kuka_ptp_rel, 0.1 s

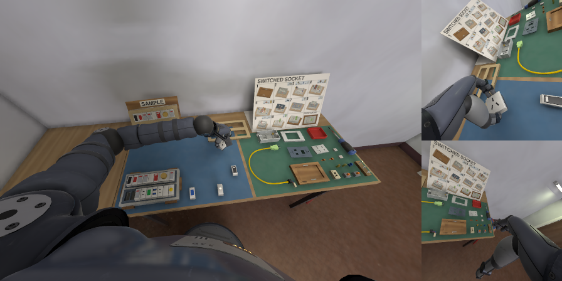R joints 88 112 -69 129 -97 73 -146, 361 -471 351, 0 0 -100, 97 -25 0, 96, tips 15 -12 123, 21 106 124, 4 106 125, -13 107 122, -28 104 102. L joints 55 34 -75 105 37 -63 43, 531 53 100, 0 0 -100, -87 49 0, 41, tips 15 -18 124, 23 -73 125, 7 -74 125, -10 -42 58, -22 -41 53. Torso joints 753. Base. Camera 123 15 656, 58 14 -80, 23 -97 0

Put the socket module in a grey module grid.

R: PTP_REL {A1 -0.08, A2 -0.24, A3 -0.03, A4 -0.12, A5 -0.12, A6 0.01, A7 0.11}
L: PTP_REL {A1 0.00, A2 -0.08, A3 0.02, A4 -0.09, A5 -0.04, A6 -0.17, A7 0.15}
L: GRIP(25.7)
SET_base({forward -3.2, left 0.0, turn_left 1.73})
